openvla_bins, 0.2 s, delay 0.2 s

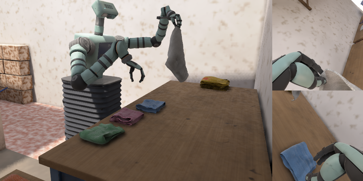R 3 -59 1243, -1 97 25, 98 6 -17, 32, tips 13 17 105, 18 62 106, 3 61 105. L 271 -418 1433, 19 95 -23, -36 29 89, 3, tips 12 -30 105, 18 -48 105, 3 -45 106. Base. Camera 1214, 1 -97 -25

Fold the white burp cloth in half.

128 129 127 128 128 128 102 128 128 128 128 128 128 128 128 128 127 128 127 128 128 128 0 128 128 128 128 128 128 128 128 128 128 128 128
